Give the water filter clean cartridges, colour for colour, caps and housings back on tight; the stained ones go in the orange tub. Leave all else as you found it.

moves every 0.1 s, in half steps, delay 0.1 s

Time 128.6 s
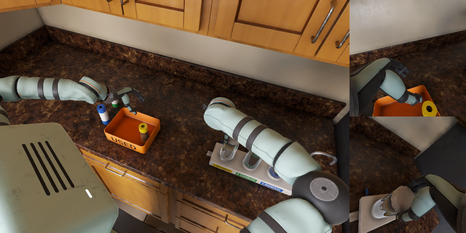C550 R553651350500600500595500532052t506506604i519571606m502570606e562592278 L462648386555582484471500404057t512496604i518426605m503426605e356605353

Rt501496500i500504500m500504500 L415518590512492541500
Rt504492500i499509500m501510500 L417520590513492543500
Rt505493500 L418524589511492543500
Ri499505500 L420526587510492541500
Rt503499500 L429528578509492533500e536500523
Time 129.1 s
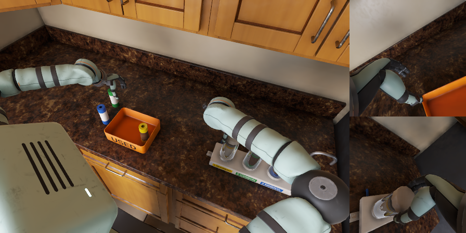C550 R553651350500600500595500531067t509499604i519579606m502578606e562592278 L439653411522597494478499402058t512496604i518426605m503426605e357604353

R496498499 L441530564508494525500e534502521
R496484501500504500500m501500500 L458528545505496517500e529510520
R496470501500508500500 L472528527504498512500
R498462498500514500500 L484518513
R503462495500524500500
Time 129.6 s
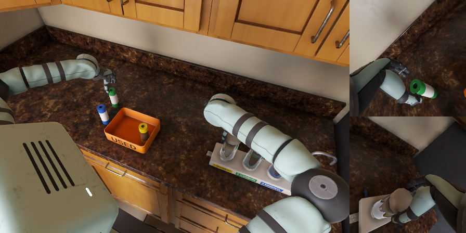C550 R553647350500600500596500528070t512498604i518581606m503580606e561590278 L425661426500600500482500402058t512496604i518426605m503426605e360606356

R519466489500536500500
R534474483500546500500
R545482477500558498500
R553490474500566498500
R553498474500566500500
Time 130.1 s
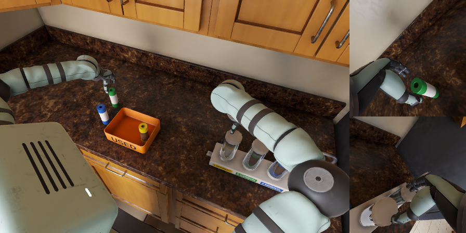C550 R561639347500600500600500490070t512498604i518581606m504580606e557583279 L424661426500600500482500402058t512496604i518426605m503426605e360607356

R547506477500560500500e486496516
R539514480498550498500e482496517
R530522483498540498500e481500521
R517532489500532498500e480504525
R503536495502526498500e480508529
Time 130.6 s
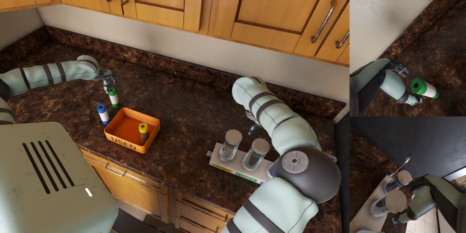C550 R574642341499600500581500441070t512498604i518581606m504580606e550579283 L424661426500600500482500402058t512496604i518426605m503426605e360607356

R498536498500516500500e491518524
R496534499500506500500e504522514
R498522498
hold
hold
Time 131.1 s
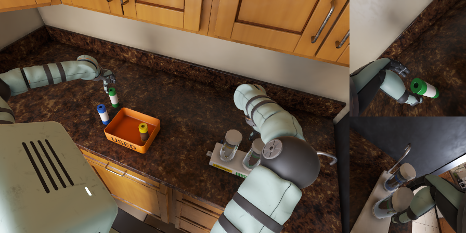C550 R575651341500600500573500431070t512498604i518581606m504580606e546580288 L424661427500600500482500402058t512496604i518426605m503426605e360606356

hold
hold
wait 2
R496498499
hold
hold
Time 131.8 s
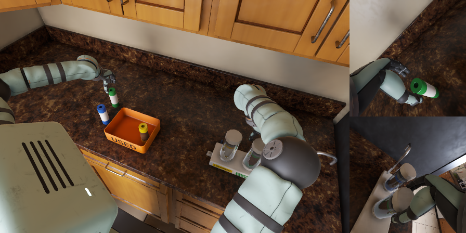C550 R575651341500600500573500431070t512498604i518581606m504580606e546580288 L424661426500600500482500402058t512496604i518426605m503426605e360606356

hold
R496502499t501508501i500496500m500495500 L496520501
R496502499500498500500t501513501i500490500m500489500 L496538501
R496502499500496500500i500489500m500489500 L496542501
R496500499500496498500t500504500i500491500m500495500 L496536501498498500500
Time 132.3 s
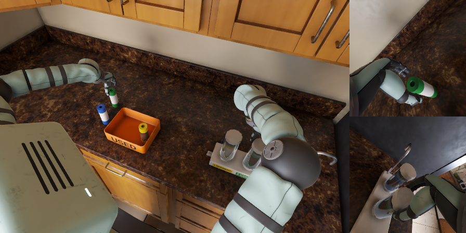C550 R575651341500600500574500432054t513506605i518572606m504572606e547580288 L424667427500600500482500402058t512496604i518426605m503426605e361609356

R496500499500494498500t500497500i500497500 L498522498
R496500499500488500500t500505500i499497500m500497499
R496500499500476500500t501520498i499489499m500493498
R496500499500458500500t501533494i499481497m500489498
R496500499500426500500t500535492i500479496m500489498 L496502501
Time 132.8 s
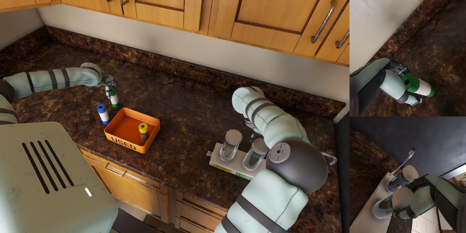C550 R575651341500600500583500444051t515507605i517570606m503570605e548579286 L424670426500600499483499401058t512496604i518426605m503426605e361610357

R498500500500396500500t497535492i500477496m501488498
R498500500500382502500t495535491
R496500499500380502500m502488497
R495502497500380500500t497533492i500479496m501488498
R495502497500382500500t498529494i500481497m501489498
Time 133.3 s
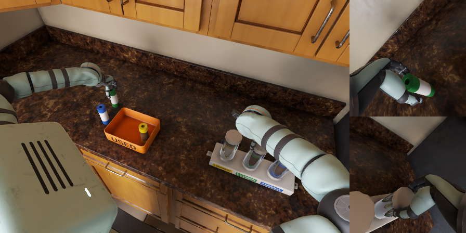C550 R575651341500600500592500539050t514508605i517570605m503570605e564581265 L424670427500600499483499401058t512496604i518426605m503426605e361610357

R497502496500386502500t498525496i500484498m501490499
R497502494500386502500t497519497i500488499m500492499
R497502496500390502500t497517498i500490499m500493499
R499502496500392502500t497515498i500491499e522558483
R499500496500390502500t498517498i500490499
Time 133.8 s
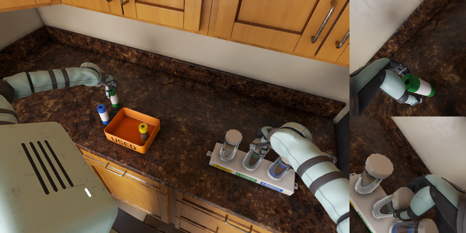C550 R574650341501600499509501600051t513507605i518570605m504570605e574593246 L424670427500600499483499401058t512496604i518426605m503426605e361610357

R499502496500386502500t499524496i500485498m500490498
R498500498501382504500t500533493i499478497m500487498
R498498498501382504500t500534492i499477496m500486497e496574592
R498500498500416502500m500485497e491564576
R498502498500466502500t500532493i499479496m500486497
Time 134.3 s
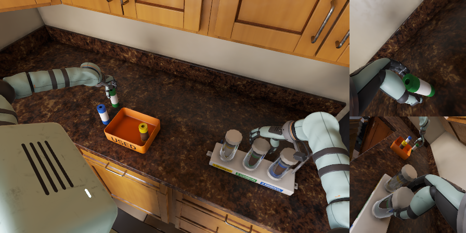C550 R575650340501600501418500557050t513508605i519570605m504570605e576608257 L424670427500600500483499401058t512496604i518426605m503426605e361610357

Rt499529494i498480497m500487498
Rt499525495i498483497m500488498
Rt499521496i499485498m500490498
Rt499518498i499487499
Rt498517498i499488499m500491499
L498502500
Rt499518498
Rt499523497i499485498m500489498
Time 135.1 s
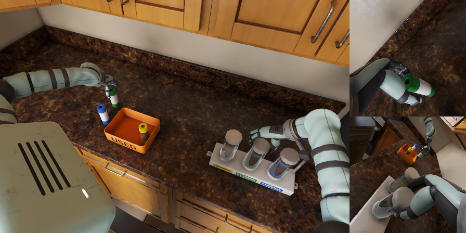C550 R575650340501600501414500551050t513508604i519570605m504571605e575611261 L424670427500600500483499401058t512496604i518426605m503426605e362609357

Rt500527495i499482497m500487497
Rt500529495i499481497
Rt500519498i499487499m500491499 Lt500495500i500503500m500504500
R496502499498502500500t500504500i500497500m500498500 Lt500494500i500505500m500505500
R496502499498504500500t500499500i500501500m500501500e501518508 Lm500505500
R496502499498506502500t500499500i500502500m500502500 Lt500495500i500505500m500505500
R496502499498510502500t500498500i500502500m500502500 Lt500495500i500505500m500505500
R496500499500526500500t500498500i500502500m500502500 Li500505500m500505500
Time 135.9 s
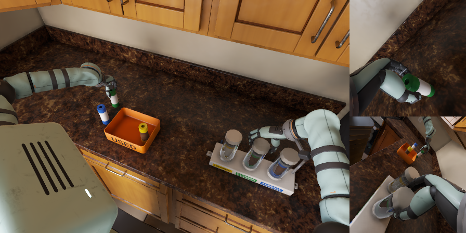C550 R575650340500600500415500553054t513506605i519572605m504572606e576613261 L424670427500600499483499401047t513490604i518431605m503431605e362610357

R493502497500548500500t500495500i499506500m500505500 Lt500496500i500505500m500505500
R495500497500574500500t500496500i499505500m500504500 Lt500496500i500505500m500505500
R496500499500594500500i499503500 Lt500496500i500505500m500505500
R494500499500602500500t500499500 Lt500496500i500506500m500505500
R494500501500604500500 Lt500496500i500506500m500505500
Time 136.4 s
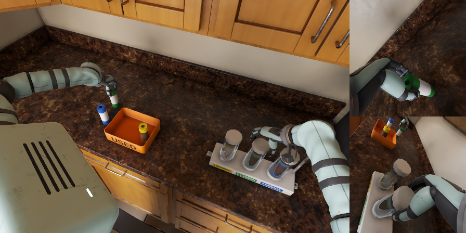C550 R575650340500600500455501589064t513501605i518578605m504577606e578609249 L424670427500600499483499401034t513485604i518438605m503439605e361610357

R496502501500604500500t500501500 Lt500501500i500503500m500501500
R496500501500604500500 Lt500492499i500504499m500502499
R496500501500604500500 Lt501482496i499510497m500504498
R496500503500604498500 Lt502472492i499515495m500508497
R496500503500604498500 Lt502479494i499512496m500506498
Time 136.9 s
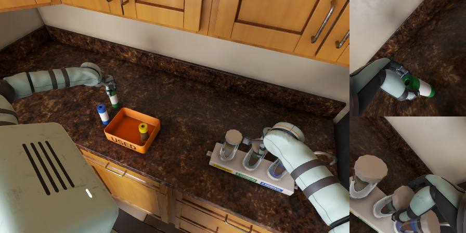C550 R575650340499600500549501587063t513501605i518578605m504577606e576601247 L424670427500600499483499401029t513483605i518442605m503441605e361610357

R498500500500604498500 L498498500t502483496i500510497
R498500498498604498500e468470580 L500484498500502498500t502484496
R496500499498606498500 L506470497m501506498
R496498499498606498500e450466582 L523464494500506500500
R496500499498602498500 L547466493500510500500t502482495i499512497
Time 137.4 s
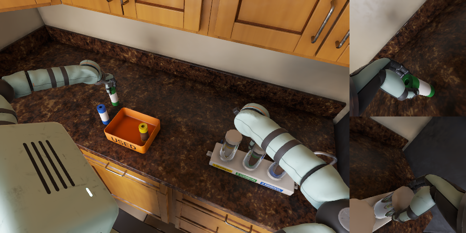C550 R575651341500600501600500497063t513502605i518578605m504577606e565591272 L426665427500600500482500402027t513482604i518442605m503441605e362608357

R496502499498592500500e434464573 L565474488500512500500t502479494i499513496m500507498
R495502497498582500500e410450576 L575480487500512500500t502477492i499515495m500508497
R496494499500558498500e424464558 L586484483500514500500t502476492
R496490501502526498500 L602488476500520498500
R498498498 L613492469502524498500
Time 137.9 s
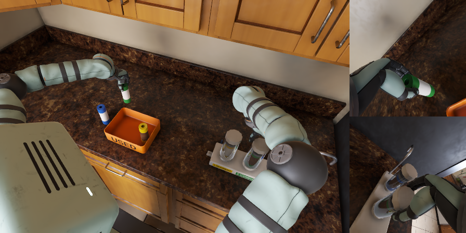C550 R575651341500600500575500434063t513502605i518578605m504577606e547580287 L444659424499600499471499404027t513481604i518442605m503441605e372607361

L616496462502524500500
L613498459500526500500e598500518
L607500455500526498500
L604504450500526498500
L601506444500528498500t502481495i499513497m501507498
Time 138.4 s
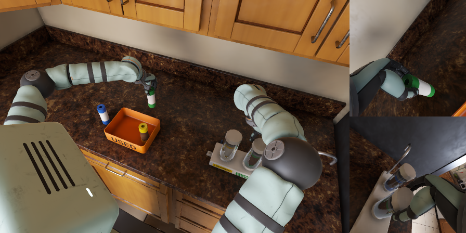C550 R575650340500600500573500432063t513502605i518578605m504577606e546580288 L476658414499600500450499414027t513481604i519442605m503441605e392608366

L598508439502526498500t503478493i498514495m501508497
L595508433502526500500t502481495i498513497m501507498
L592510427500526500500t502484496i499510497m500506498
L587512422500524498500t502483495i500511497
L583514421500522498500t502484496i500511497e594508478
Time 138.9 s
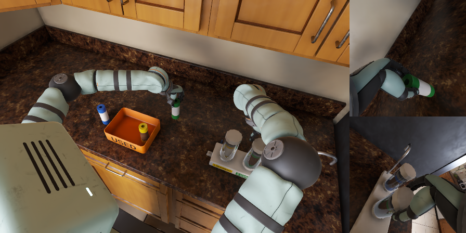C550 R575650341500600500573500432063t513502605i518578605m504577606e546580288 L504660397499600500430499429027t513481604i517442605m503441605e412611366

L579514421500520498500t501484496e593506472
L568516427500518498500t501483496
L553516437500514500500t501484496
L539518450500510500500
L525518466500506498500
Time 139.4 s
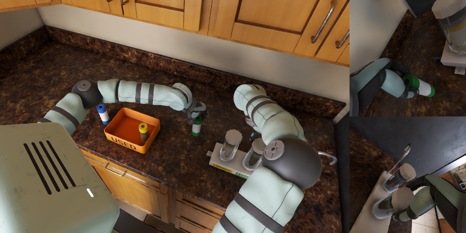C550 R575650340500600500573500432063t513502605i518578605m504577606e546580288 L525664377499600500418499443027t513482604i518442605m503441605e429613361

L511514480
hold
hold
hold
hold
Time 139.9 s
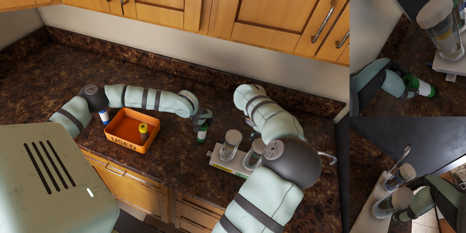C550 R575650341500600500573500432063t513502605i518578605m504577606e546580288 L530666373500600500417499445027t513481604i518442605m503441605e433615360

hold
L493500497
hold
L493500497
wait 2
Rt500503500i500497500m500497500 L496508499500500502500
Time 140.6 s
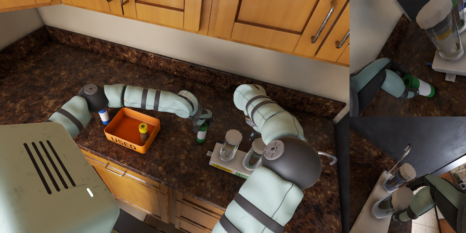C550 R575650341500600500573500432063t513502605i518578605m504577606e546580288 L529666372500600500417500445027t513481604i518442605m503441605e432615360

R496500499500496500500t500505500i500496500m500495500 L496516499
R496500499500492500500i500496500 L496516499
R496500499502488500500t500505500i500496500m500495500 L496512499
R496500499502476498500t500501500i500495500 L496510499
R496500499500458498500t500507500m500498499 L495508497
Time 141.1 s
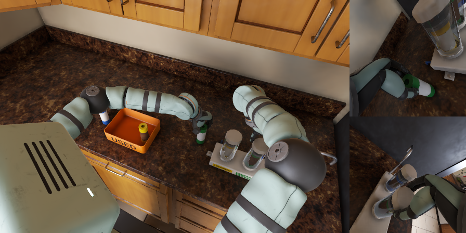C550 R575650341500600501578500438054t513506605i518573605m504572606e547579287 L530670373499600499417499445027t513481604i518442605m503441605e433617359

R496500499500426500500t500517499i500491500m500495499
R496500499500396502500t501527496i499485499m500492498 Lt501482495i499511497
R496500499500384500500 Lt501480494i499513496m501507498
R498502498500382500500t500527495i499483498m500489498 Lt501477493i499514496m501508498
R496502499500382500500t500525496 Lt501480494i499513496m501507498
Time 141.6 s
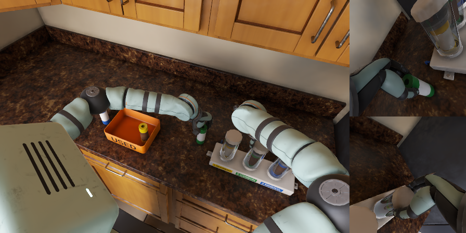C550 R575650341500600500596500529050t514508605i518571606m503571605e564581265 L529670372499600500417499445027t513481604i518442605m503441605e433617359

R496502499500382500500t500523496i500485498m501491499e554546401 Lt501482495i499511497m500506498
R495502497500384502500t499520497i500487499m501492499 Lt502484496i499510497
R495502497500386502500t499515498i500491499m501494499 Lt502480495i499513497m500507498
R496502499500390502500t499512499i500492500m501494500 Lt503477494i499514496m501508498
R496502499502392500500t499510499i499493499m501495499e526566482 Lt503476492i499515495
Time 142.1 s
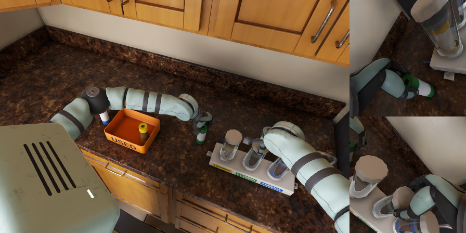C550 R574650340500600499529501596051t513508605i518572605m503572605e572590248 L530670372499600500417499445027t512482604i518442605m503441605e433617359

R498502498502390502500t499509500i499493500
R497502496500384502500t500513499i499492500m501494499
R496500499500380502500t500517498i499489499m500492499
R496500499500382502500t500521497i500486499m500491499e495572590
R496500499501416504500t500523496i500485498m500490498e491564576
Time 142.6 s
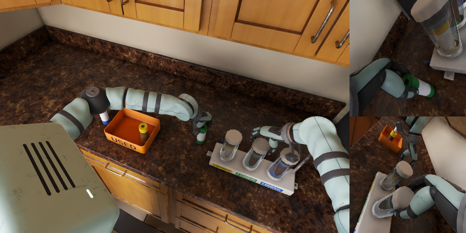C550 R575650340502600500429501571051t513508605i518571605m503571605e576604253 L530670372499600500417499445027t513481604i517442605m504441605e433617360

R495502497501466504500t499522497i500486499m501491499 Lt502478493i500514496m500508497
R493502497t499520497i499487499m501492499
Rt499517498i499489499 Lt502477493i499515496
Rt500516498i499490499m501493499 Lt502481495i499512497m501507498
Rt500515498 Lt502482495i499511497m501506498
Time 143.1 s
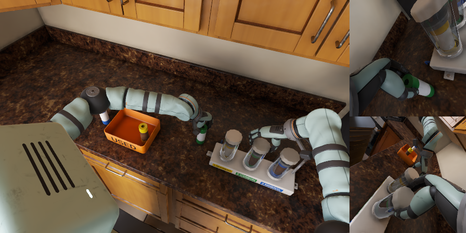C550 R575650340500600501414500550051t512508605i518571605m503571605e575611261 L530670372499600500417499445027t513481604i518442605m503441605e433617359

Ri499491499 Lt502480494i499513496m501507498
R493502497 Lt502477493i499515496m500508498
Rt500515499i499492500 Li499515495m500508497
Rt501514499m500494499
Ri499493500
Rt502515499i499492500
R496502499t501510500i500495500m501496500 Lt502484496i500510497m501505498
R496502499498506498500t500502500i500499500m500499500e501516506 Lt500496500i500502500m500501500
R496502499498516498500t500499500i500501500m500501500e503518495 Lt500501500i500499500m500499500
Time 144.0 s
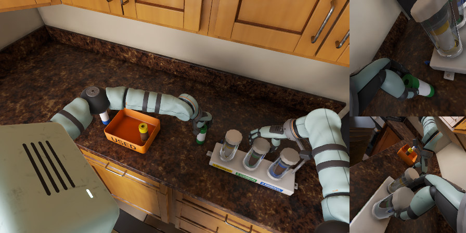C550 R575650340500600500414500551052t512507604i518571606m503571605e575611261 L530670372499600500417499445027t513481604i518442605m503441605e433617359

R496502499500534500500t500499500i500502500m500502500 Lt500501500i499499500m500499500
R496502499500556500500t500498500i500502500m500502500 Lt500501500i500498500m500498500
R496502499500586500500t501498500i500503500m500503500 Lt500502500i500498500m500497500
R496500501500608498500t501496500i500504500m500504500 Lt500506500i500492500m500492500
R496500499500616498500 Lt500511500i500487500m500488500
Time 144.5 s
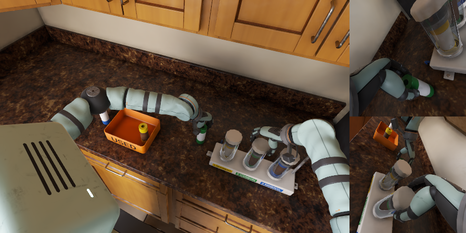C550 R575651340500600499453501589058t511504604i518574606m503574605e577610251 L530670372499600499417499445033t512485604i518439605m503438605e433617359

R494500499502616500500t501498500
R494500501502616500500
R496500503500616500500 Li500497500
R496500503500618498500
R496500501500618498500 L496496499
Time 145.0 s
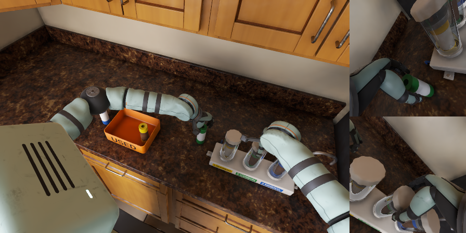C550 R575651340499600499558501582063t512502604i518577606m503577605e576601248 L530670372499600500417499445055t512495604i518427605m503427605e433617359

R498498500500618498500 L494478499
R498498500500618498500e459464591 L494462499
R496500499498616498500 L496458499495498497500
R495498497498612498500 L493462497489496492500
R494498499498600498500e437468580 L490466498480494485500
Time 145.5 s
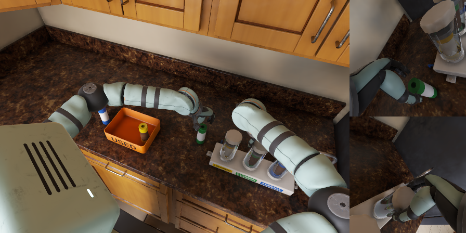C550 R575651341499600501599501486063t512502604i518577606m503577605e566591270 L530662372501600497417499444056t512495604i518427605m503427605e432614360

R492500499496586499500e415450578 L486472498473494480500
R494496499498568498500e415456566 L481472497464494473500
R496490501502536498500 L472468492452492463500
L468470487445490458500
R499500496500502500500 L469474484449490459500
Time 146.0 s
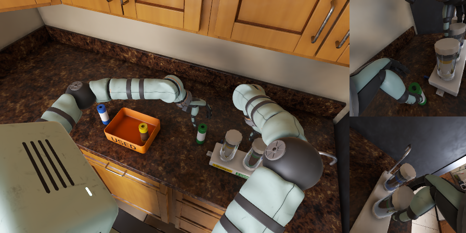C550 R575650341500600500574500433063t512502604i518577606m503577605e547580287 L526653370527590465421500439056t512495604i518427605m503427605e420617364

L472478486458492464500
R498502498 L472484486468494473500
L478490487479496481500
L487496492488498490500
hold
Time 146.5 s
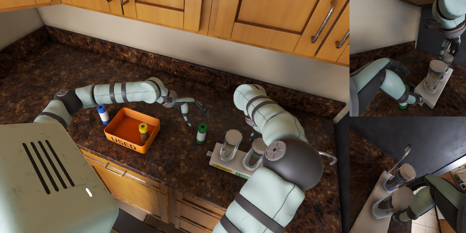C550 R575650341500600500574500432063t512502604i518577606m503577605e547580287 L521647366550565443425500434056t512495604i518427605m503427605e405628367

hold
hold
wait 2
R496498499
hold
hold
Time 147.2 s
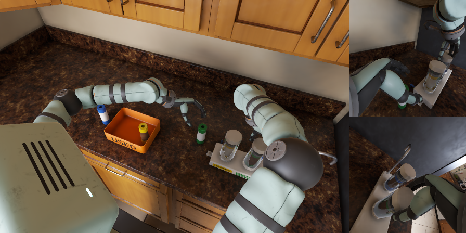C550 R575650341500600500574500432063t512502604i518577606m503577605e547580287 L521647366551564443425500434056t512495604i518427605m503427605e405629367

R496500499500498498500t500502500m500498500
R496500499502496498500t500506500i500496500m500495500
R496500501502494500500
R496500499500490500500t500505500m500495500
R496502499498474500500t501500500i500496500m500496500
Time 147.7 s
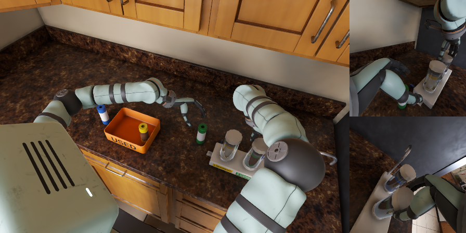C550 R575650341501600501575500434056t512505604i518574606m503573605e547580287 L521647366551564443425500434056t512495604i518427605m503427605e405629367

R496502499500456500500t500504500i500499500m500499500
R497500496500424500500t500514499i500493500m500496499
R496500499500396500500t500525497i499487499m501493499
R496500499500384500500t500528495i499485498m501492498 L498500498
R496500499500382502500t500528495i499484498m501490498e573536398
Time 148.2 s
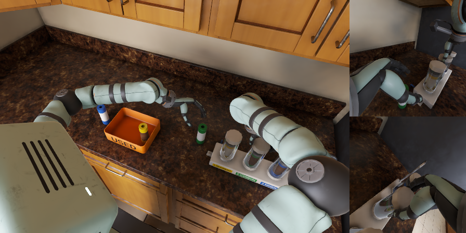C550 R575650341500600500600500496051t513508604i518571606m503571605e560580270 L521647366551564443425500434056t512495604i518427605m503427605e405629367

R496502499500382502500t500525496i500485498
R495502497500382500500t500521497i500488499m500491499
R495502497500384500500t500517498i500491499m500494499
R495502497500386500500t499511499i499494500m500496500
R495502497500388500500t499508500i499496500m501496500
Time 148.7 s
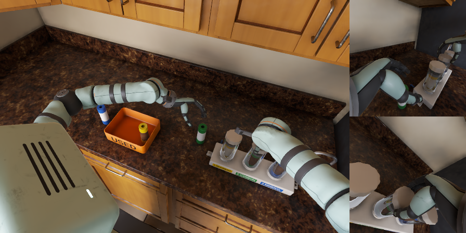C550 R574650341500600499557500582050t513508605i518571605m503571605e571588250 L521647366551564443425500434056t512495604i518427605m503427605e405629367

R498500498500392502500t499506500i499496500m501496500e524564482
R498502498500390502500t499508500i500494500m501494500
R497502496500384502500t499514499i500491500m501493499
R496500499501382504500t499522497i500486499m501491499
R496500499501382504500t499524496i499484498m501489498e493570590
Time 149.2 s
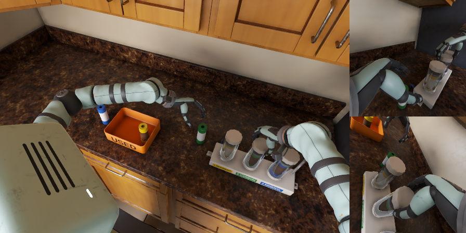C550 R575650340502600499457502590051t513508605i518572605m503572606e576602249 L521647366551564443425500434056t512495604i518427605m503427605e405629367

R496502499500416502500e492566580
R495502497500464502500t499522496i499486498m500491498 Le526490500
Rt499520497i499488499
Rt499518497i499489499m500492498
Rt500515498i499491499m501493499
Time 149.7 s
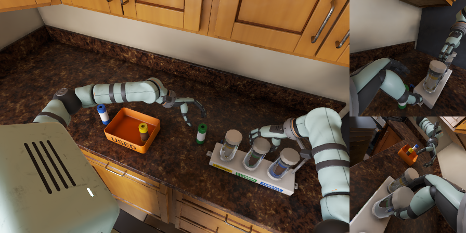C550 R575649340501600500413500550050t513508605i518571605m503571605e575612261 L521647367551564443425500434056t512495604i518427605m503427605e404628367

R494502499500504500500t500507500i500496500m500497500
R494502499500510502500t501500500i501500500m500500501
R494502499500524502500t500499500i500501500m500501500e506516487
R494502499500542500500t501499500i500502500m500502500
R496502499498572500500t501499500i499503500m500503499
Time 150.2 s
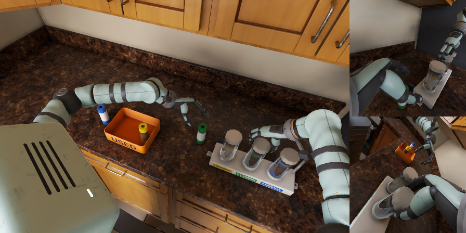C550 R575650340500600500418500558054t512506604i519572605m503572606e576612259 L521647366551564443425500434056t512495604i518427605m503427605e404628367

R496502499498600500500t501497500i500504500m500504500
R496500499500612498500t501496500i500504500m500504500
R496500499502616498500t500497500i500503500
R494500501502616500500i499501500
R494500501500616500500
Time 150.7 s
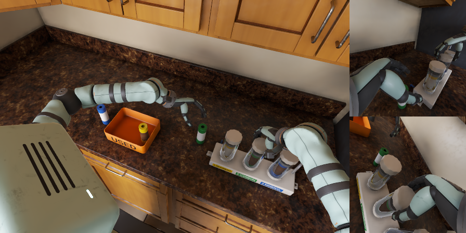C550 R575650340500600499495501600062t513502604i519577605m503577606e577605245 L521647366551564443425500434056t512495604i518427605m503427605e404628367

R496500501500618500500
R496500503500618498500
R498500500500618498500
R498500500500618498500e465462586
R496500499498618498500
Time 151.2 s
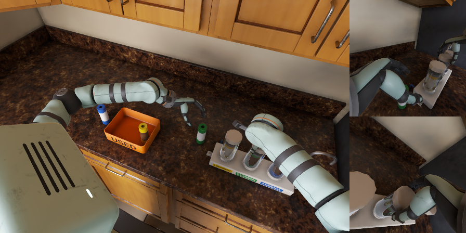C550 R575650341499600501587501549063t513502604i518577605m503577605e573598257 L521647366551564443425500434056t512495604i518427605m503427605e404627367

R496496499497618496500
R496498499498608498500e444472581
R493502497496594499500e423454578
R495500497496582499500e401446580
R496490501502552498500e433470551
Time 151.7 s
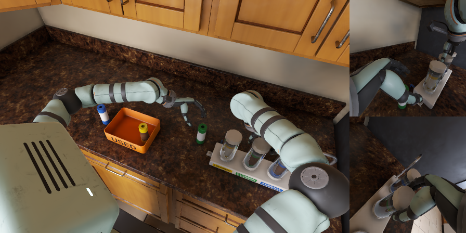C550 R575651340500600500587500451063t513502604i518577605m503577605e556585281 L521647366551564443425500434056t512495604i518427605m503427605e405627367

R496490501502518498500e482498515
Re505510503
R499502496500500500500
hold
Rt500503500i500498500m500498500
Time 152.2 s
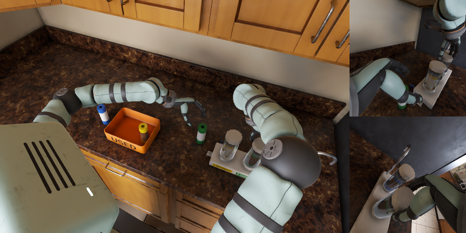C550 R575650340501600500573500432063t513502604i518577605m503577605e546579288 L521647366551564443425500434056t512495604i518427605m503427605e405628367

R496502501500498500500t500506500i500495500m500495500
R496502501498496500500i500495500
R496500499498494500500t500505500i500495500m500495500
R496500499500490500500t500504500i500498500m500499500
R496500499502476500500t500514499i500492500m500497499
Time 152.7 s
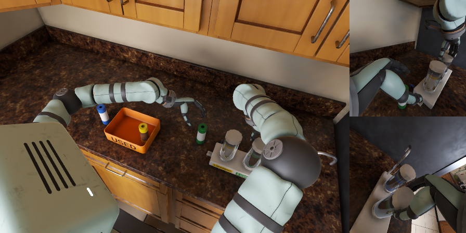C550 R575650341500600500575499434054t513506604i517573605m503573606e546579288 L521647367551564443425500434056t512495604i518427605m503427605e405628367

R496500499500458500500t501524497i500486499m501494499
R498500498500428500500t501527496i500483499m501492499
R498500498500400500500t501527496i500482498m501491499
R498500498500386502500t501525496i500484498
R496500499500382502500t501523497i499485499m500493499
